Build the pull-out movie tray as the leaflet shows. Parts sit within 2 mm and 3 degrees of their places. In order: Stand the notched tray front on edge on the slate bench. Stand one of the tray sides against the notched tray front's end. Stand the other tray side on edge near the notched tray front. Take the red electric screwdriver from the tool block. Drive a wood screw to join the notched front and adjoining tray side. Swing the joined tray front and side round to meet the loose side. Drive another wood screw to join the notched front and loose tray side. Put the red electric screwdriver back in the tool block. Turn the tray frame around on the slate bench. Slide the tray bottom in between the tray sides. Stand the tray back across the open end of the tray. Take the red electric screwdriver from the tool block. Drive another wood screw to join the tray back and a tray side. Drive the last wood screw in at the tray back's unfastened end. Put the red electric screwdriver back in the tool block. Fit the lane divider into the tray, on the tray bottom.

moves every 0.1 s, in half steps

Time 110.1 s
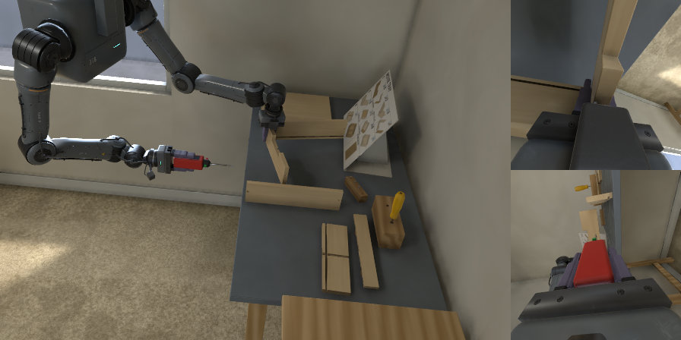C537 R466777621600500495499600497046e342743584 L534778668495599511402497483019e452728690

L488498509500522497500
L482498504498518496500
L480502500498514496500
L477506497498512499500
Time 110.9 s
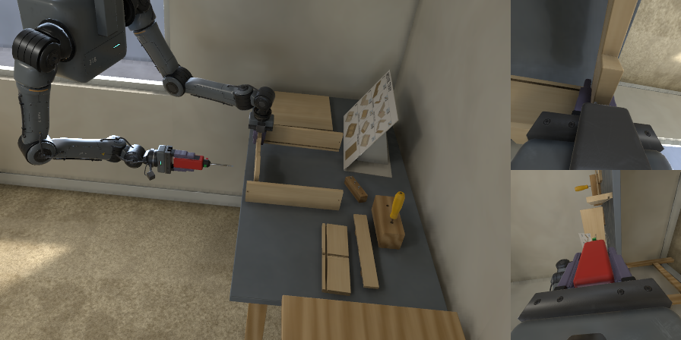C537 R466777621600500494499600497046e342743584 L525784668498599513400497504019e442734694

L482540494495504496500
L484536495
L488524496498502496500
hold
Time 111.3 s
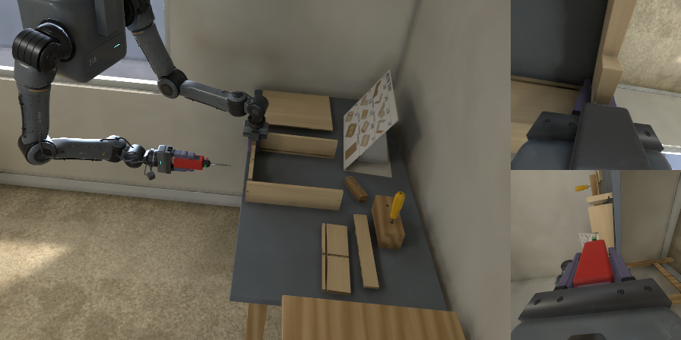C537 R466777621600500494499600497046e342743584 L521792667500599511400499506019e437737694

hold
hold
R501498498
hold
R501498498
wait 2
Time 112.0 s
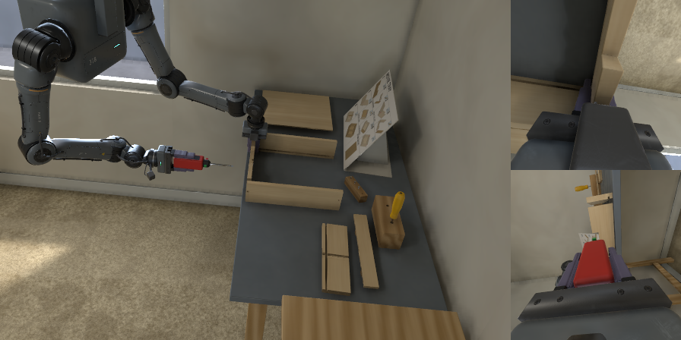C537 R466777621600500494499600497046e342743584 L521792667500599511400500507019e437737694

R503498500 L501502498500502503521
hold
hold
hold
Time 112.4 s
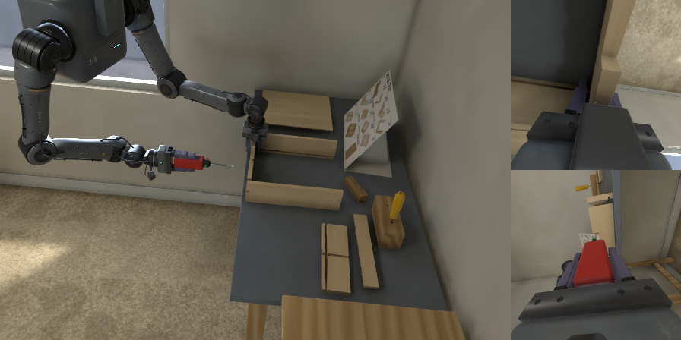C537 R466777621600500494499600497046e343743584 L521792667500599511400499507040e437737694

hold
R500498500
R502498494502500501500 L500496500
R505494474507504510500 L500480497
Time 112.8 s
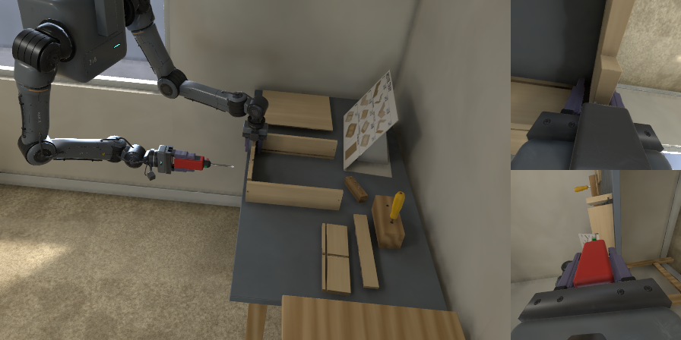C537 R467777620600502494498600499046e342743583 L521791667499599511400498507040e437737694

R509486449513510522500 L501460496
R513478420519514535500 L503438492
R517474398523518540500 L503420490
R519470392523522540500 L505414486
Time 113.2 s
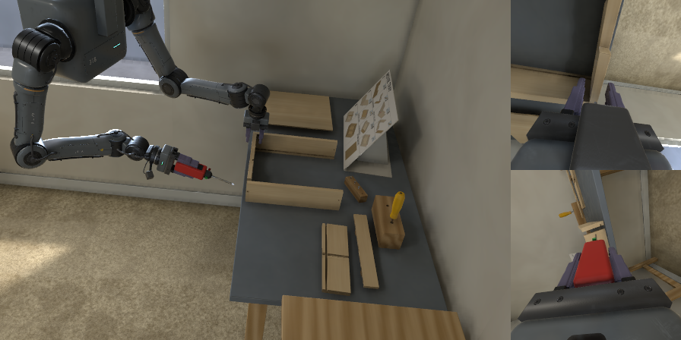C537 R470773601594530485472595515046e339742577 L521777665499599511400499507040e439736694

R519468392521522539500 L510424480
R518468393519522535500 L527450461
R518468391517522533500 L546474437
R521468390516522532500 L555490424
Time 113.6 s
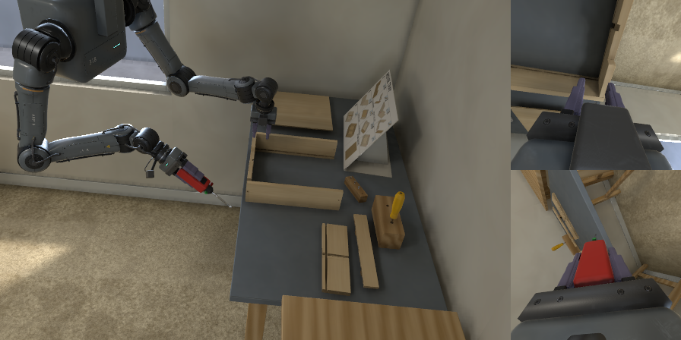C537 R474766577579557477452580535046e344743574 L528767655499599511400498507040e447731689

R521466390514522528500 L556496427
R519466392512520527500 L540498447
R520466395512520524500 L523500467
R520466395509520522500 L511502486
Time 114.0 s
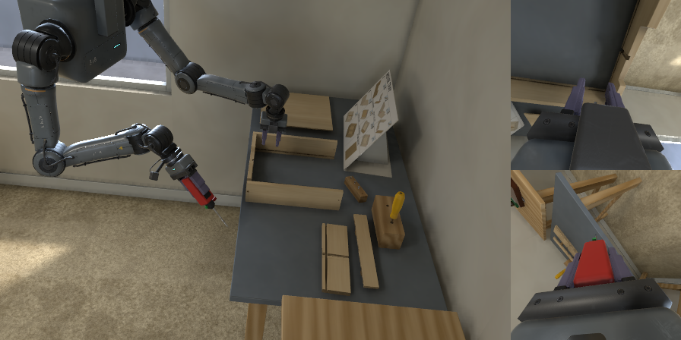C537 R478758554561574472444566550046e358743570 L536767644499599512400498507040e456722680

R521466393507516520500
R523464390507514518500
R525464394506514515500
R527462392503514512500
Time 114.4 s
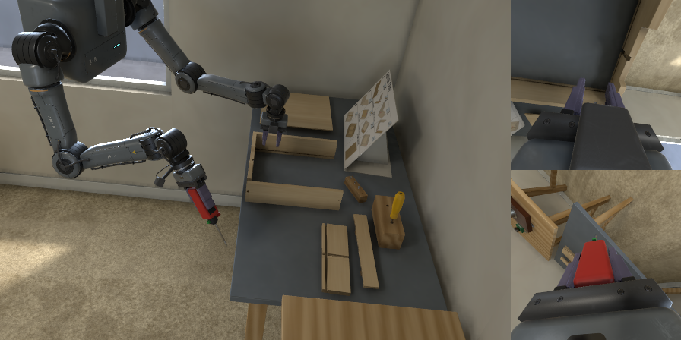C537 R484751530548583470442555560046e376740566 L536767644499599511400498507040e457722679

R528460391502510511500
R526460389501508508500
R528462393502508507500
R527462398
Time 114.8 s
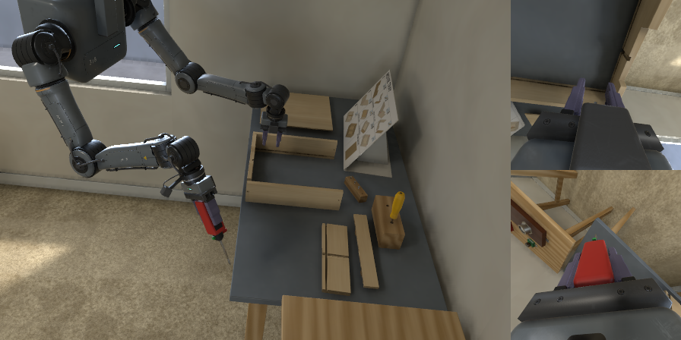C537 R490743506540586469442550564046e392733559 L536767644499599511400498507040e457722679

R527464405499502502500
R520474430499502502500
R513484457
R505492481
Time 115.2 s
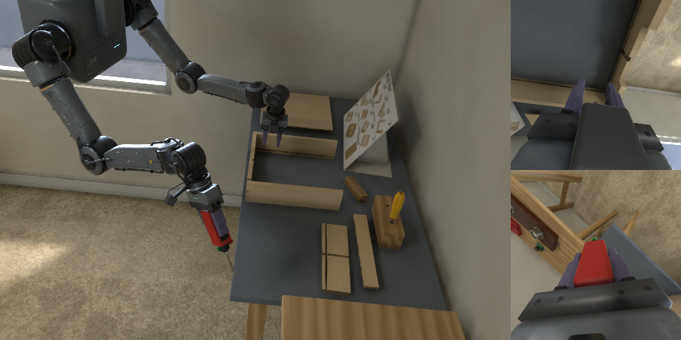C537 R494738493539587469442549565046e402725554 L536767644499599511400498507040e457722679

hold
hold
hold
B500500501
B502498506
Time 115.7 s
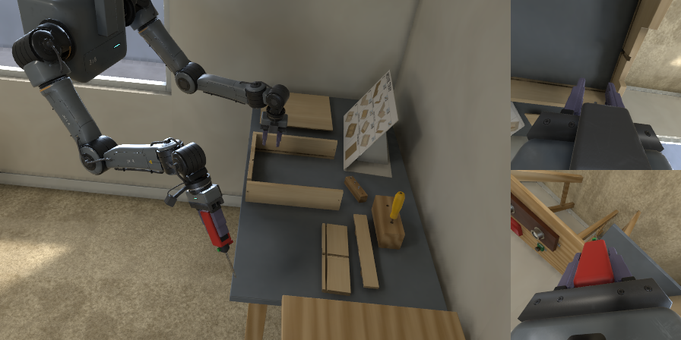C537 R494738493539587469442549565046e402725553 L536767644499599511400498507040e456722679

B505496515
B509494525
B512492535
B515490545
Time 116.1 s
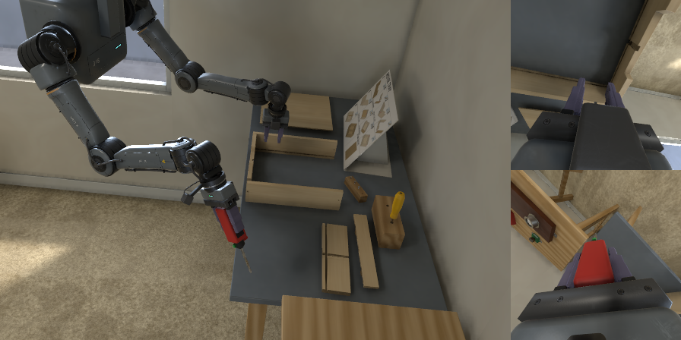C537 R504738497541587471438549561046e411725552 L538767651498599511400498502040e456722682

B518488553
B520486559
B522485565
B524484571
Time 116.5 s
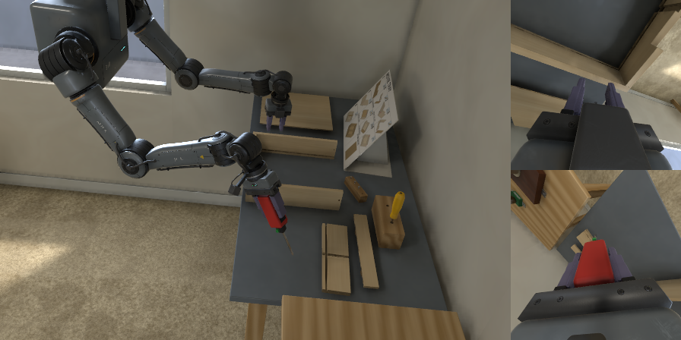C537 R537738517545587479428549548046e433725553 L540767674496599511402498482040e455722688

B525483575
B526482577
B527482578
B527483578
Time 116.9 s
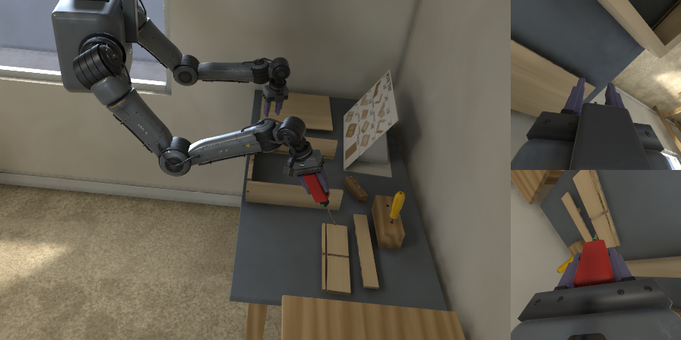C537 R572738549549587491418549530046e462725559 L537767702494599509409498460040e451722696

B526483577
B525483574
B524484570
B522486564
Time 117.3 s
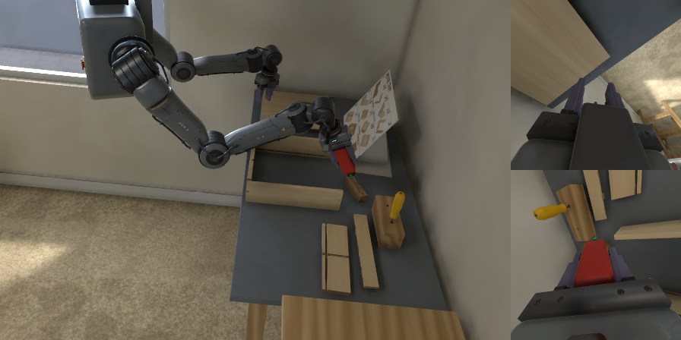C537 R597738586550587502414549510046e488725572 L528767728492599508420498440040e445722702

B520487558
B517488551
B514490543
B511492534
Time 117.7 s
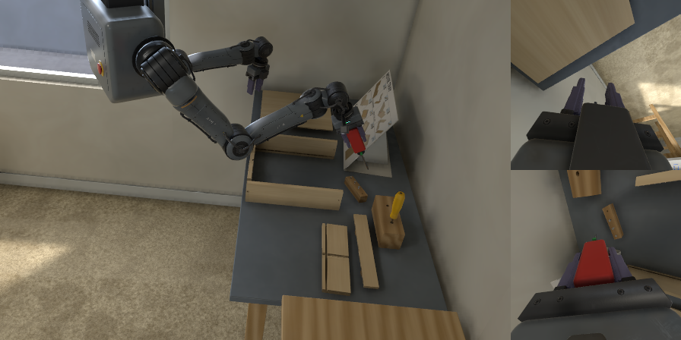C537 R608738614549587509413549497046e503725584 L520767744491599507430498429040e441722706

B508494524
B505497514
hold
hold
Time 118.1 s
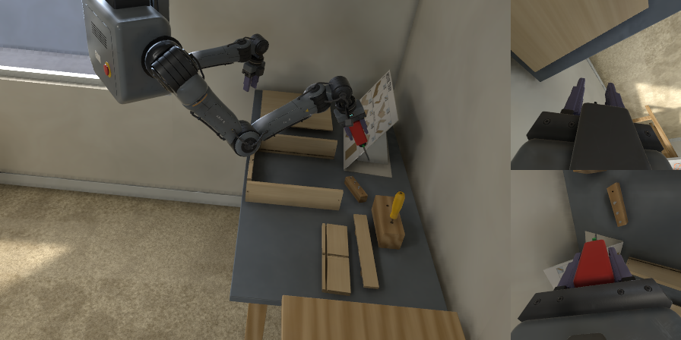C537 R612738626548587512413550492046e508725588 L515767750490599506435498424040e439722707

hold
hold
hold
hold
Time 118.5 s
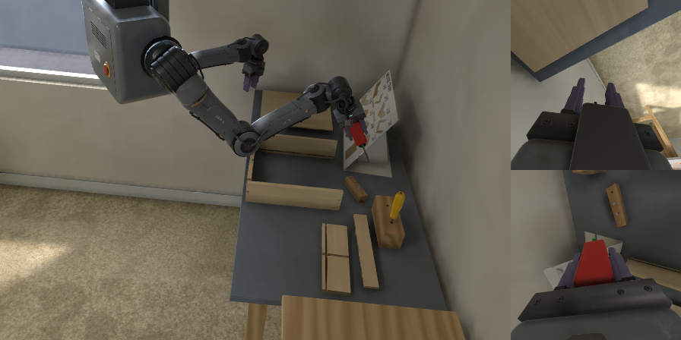C537 R611738625548587512413549492046e508725588 L515767750490599506434498424040e439722707

hold
R506502489497500510500
R513504477495500524500
R523506463492500537500
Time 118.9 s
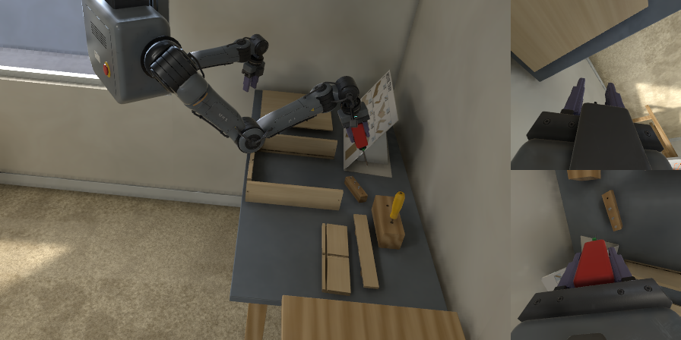C537 R613740622537592510408538491046e511722589 L515767750490599506434498424040e439722707

R527508455489500544500
R528506453489498544500
R525504457491498541500
R518502466494500531500
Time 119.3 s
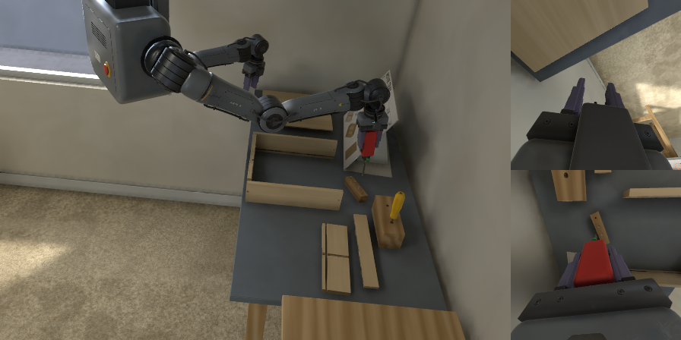C537 R618741613508600503401508488046e527702590 L515767750490599506434498424040e439722707

R510500477495500519500
hold
R501500498499500502500
R500500500
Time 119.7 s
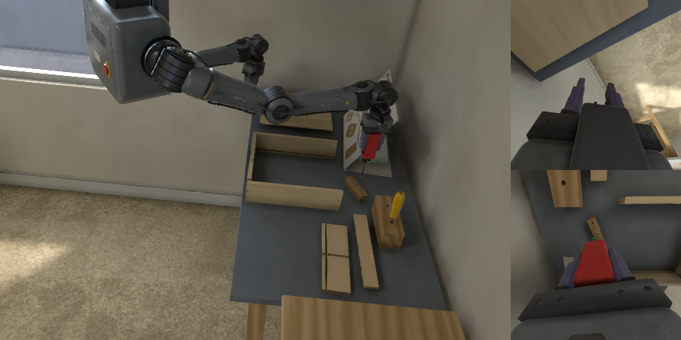C537 R619742610499600501401499488046e532693590 L515767750490599506434498424040e439722707

hold
hold
hold
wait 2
R500504500
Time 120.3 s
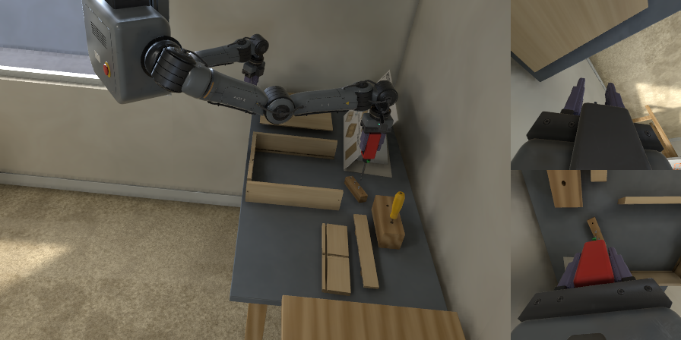C537 R620742610499600501401500488046e532693590 L515767750490599506434498424040e439722707

R500510500
R499520502
R497526500498502499500
R498522499
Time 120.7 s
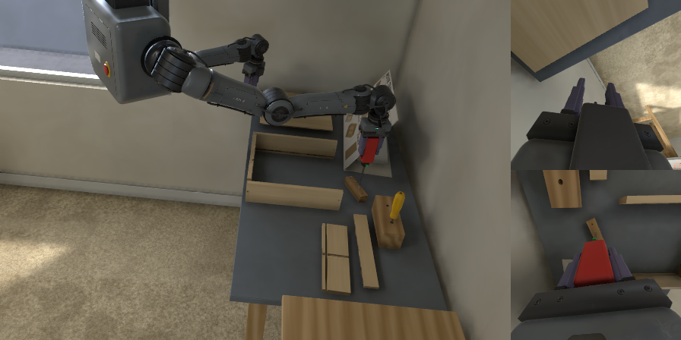C537 R619747610500600500401500489046e531694590 L515767750490599506434498424040e439722707

R500514500
R503510500
R503510500
R500508500
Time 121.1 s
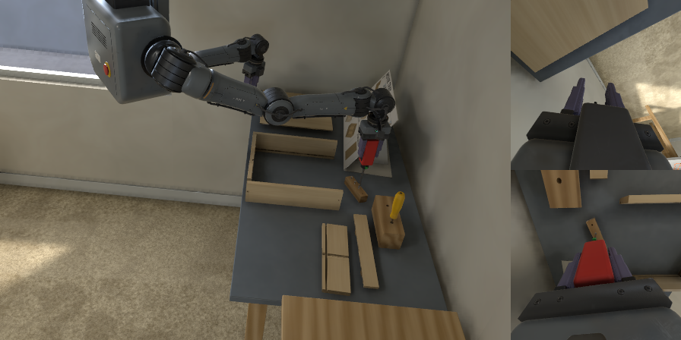C537 R619749610500600501401500489046e531694590 L515767750490599506434498424040e439722707

R498508499
hold
hold
hold
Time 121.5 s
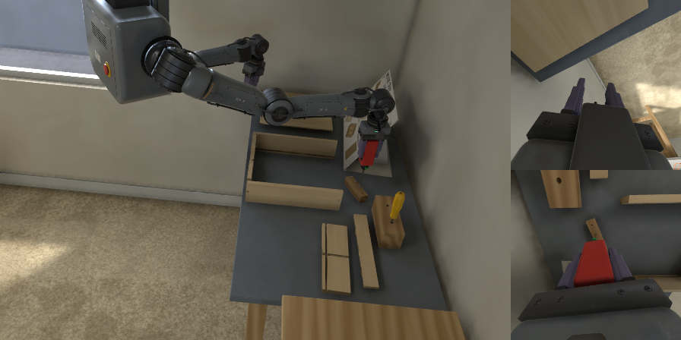C537 R619749610500600501401500489046e531695590 L515767750490599506434498424040e439722707

R498502499500500500500
R498492499
R498476499
R502450501
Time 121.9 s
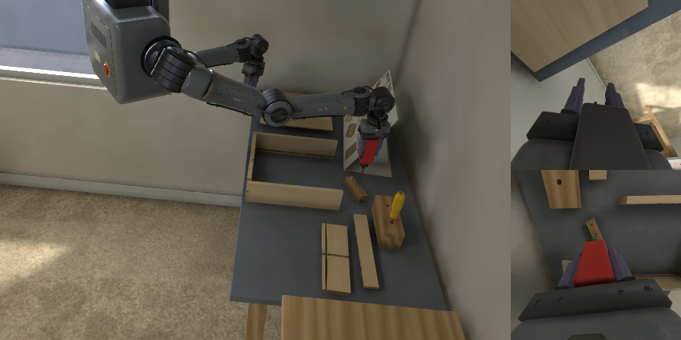C537 R619746610500600501401500489046e531695590 L515767750490599506434498424040e439722707

R504434501
R503434500
R501440498
R500456500
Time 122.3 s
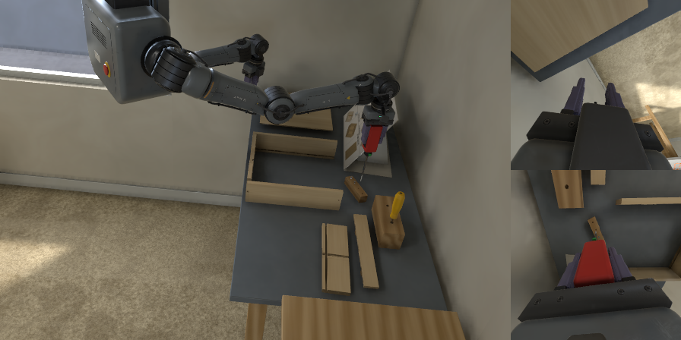C537 R619733610500600501401500489046e532693590 L515767750490599506434498424040e440722707

R502470501
R500486500
hold
hold
hold
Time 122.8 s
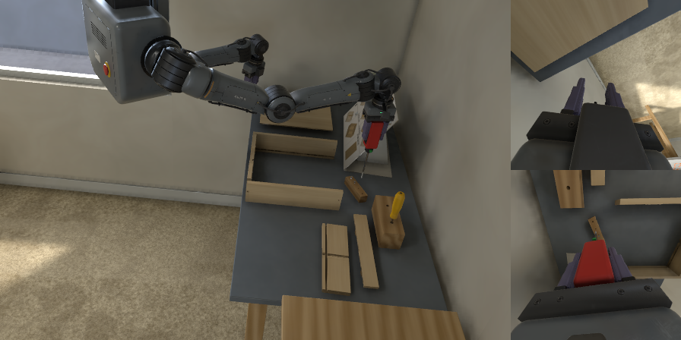C537 R619731610500600501401500489046e533692590 L515767750490599506434498424040e439722707

hold
hold
hold
R499498502
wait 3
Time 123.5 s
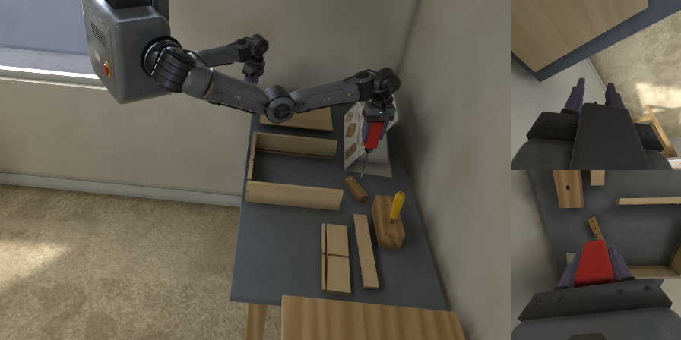C537 R619731610500600501401500489046e532692590 L515767750490599506434498424040e439722707

R502484497502500491500
R503466492505500481500
R502446487509500469500
R505430484510500457500
